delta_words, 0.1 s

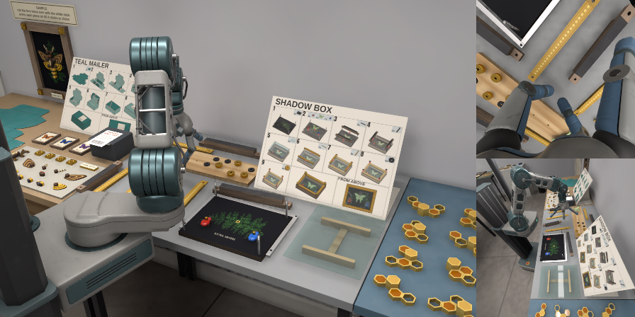R -217 738 1353, 0 100 -1, -88 0 48, 16, tips 0 -17 158, 124 0 138, 0 18 158, -124 0 138. Base. Camera 846, -2 48 88, 100 4 0

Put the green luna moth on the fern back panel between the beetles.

R left 26 away 62 tipaway 1 close 1t500500500i500500500m500501500r501500500 B500500500
